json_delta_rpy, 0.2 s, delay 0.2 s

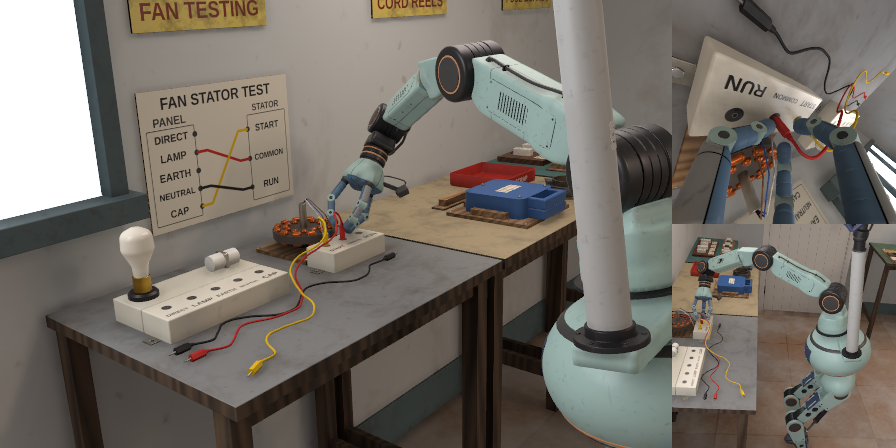R 599 -99 79, 1 64 -77, -3 77 63, 25, tips 0 -20 147, 18 11 147, -18 11 147. Base. Camera -407 1021 517, 65 -71 -28, -74 -67 -5

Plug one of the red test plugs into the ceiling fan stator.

{"arm": {"position": {"x": 0.5, "y": 1.2, "z": 4.5}, "rotation": {"roll": -7.5, "pitch": 0.0, "yaw": 0.0}, "grip": 0.17}}
